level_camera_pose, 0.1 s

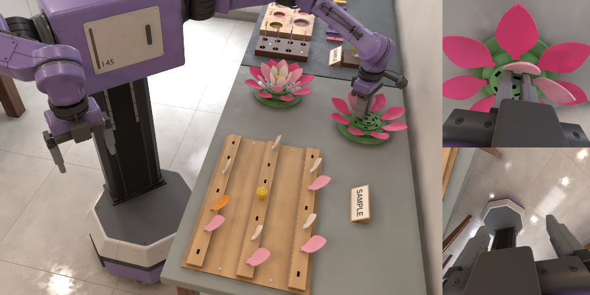R -274 607 588, 0 100 0, -86 0 -51, 94. L 438 793 964, 5 100 -4, 69 0 73, 17. Base. Camera 840, 1 70 71, 100 -1 0
R432652397500600500414500449094 L610698491505600496569500573017 B500500500

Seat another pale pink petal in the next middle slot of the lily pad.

R431652397500600500414500449094 L609696492516597484569500573017
